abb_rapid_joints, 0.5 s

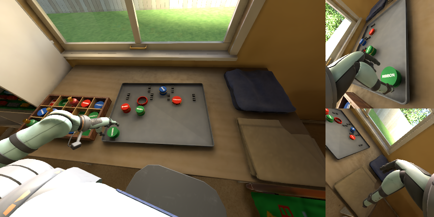R joints 88 147 -62 138 149 -66 10, 297 -364 342, -1 0 -100, 92 39 -1, 81, tips 13 -10 103, 18 89 104, 3 90 105. L joints -43 64 25 138 86 -52 -2, 267 363 57, 0 0 -100, -84 54 0, 44, tips 13 -1 104, 13 -78 105, 5 -37 62. Torso joints 202. Camera 155 26 550, 51 22 -83, 32 -95 -6
T_ROB_R: MoveAbsJ [88.2,146.5,-61.7,137.6,148.9,-66.5,9.9], vmax, fine, tool0;
T_ROB_R: g_MoveTo 80.6;
T_ROB_R: Set_thumb [12.6,-10.4,103.3];
T_ROB_R: Set_index [17.8,89.0,104.3];
T_ROB_R: Set_middle [3.4,89.6,105.3];
T_ROB_L: MoveAbsJ [-42.7,64.0,24.9,137.7,86.4,-52.1,-1.9], vmax, fine, tool0;
T_ROB_L: g_MoveTo 43.7;
T_ROB_L: Set_thumb [13.1,-0.9,104.2];
T_ROB_L: Set_index [12.7,-77.7,105.1];
T_ROB_L: Set_middle [5.2,-36.7,62.4];
Set_torso [201.7];

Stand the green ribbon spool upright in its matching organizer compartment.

T_ROB_L: MoveAbsJ [-39.2,61.9,17.8,134.5,81.8,-50.2,-4.2], vmax, fine, tool0;
T_ROB_L: g_MoveTo 43.9;
T_ROB_L: Set_thumb [13.1,-0.8,104.2];
T_ROB_L: Set_index [12.8,-77.8,105.1];
T_ROB_L: Set_middle [5.2,-36.7,61.7];
